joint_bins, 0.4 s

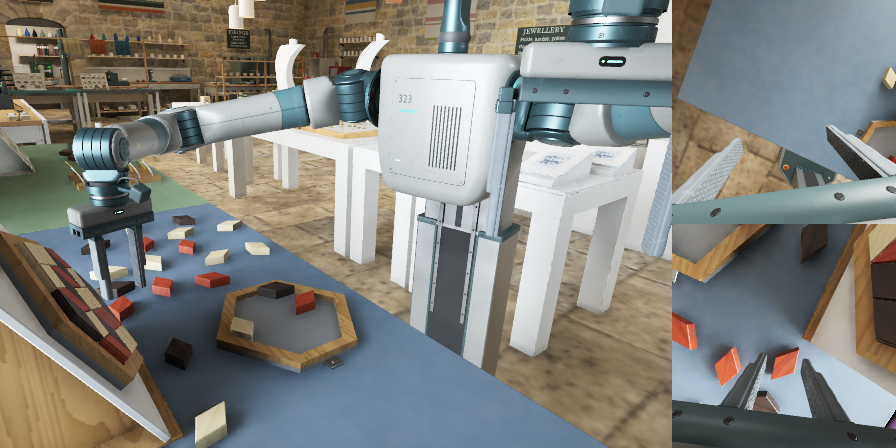R joints 74 46 -75 91 -101 93 -51, 651 -316 62, -1 0 -100, 100 7 -1, 53. L joints 108 64 -83 112 -74 108 -105, 506 380 316, 0 0 -100, 40 -92 0, 128. Torso joints 729. Base. Camera 956 475 458, -71 -62 -33, -66 75 2

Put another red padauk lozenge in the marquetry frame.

126 129 128 124 127 125 126 105 128 128 128 128 128 128 128 255 128 128 128 128
